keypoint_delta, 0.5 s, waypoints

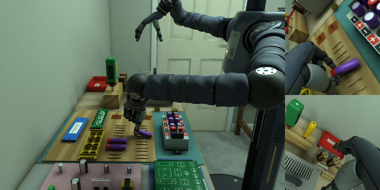R 35 143 1182, 0 100 0, -100 0 7, 96, tips 15 -12 123, 21 106 124, 4 106 125, -13 107 122, -28 104 102. L -19 398 715, -14 99 0, -1 0 -100, 5, tips 15 -33 125, 16 -62 125, 7 -44 72, -10 -40 64, -22 -39 58. Base. Camera 430, 0 35 94, 100 -1 0

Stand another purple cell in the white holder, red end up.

R500500500 L481474500570498505570498494t501496499i500502500m500500500r500500500l500500500 B500500500
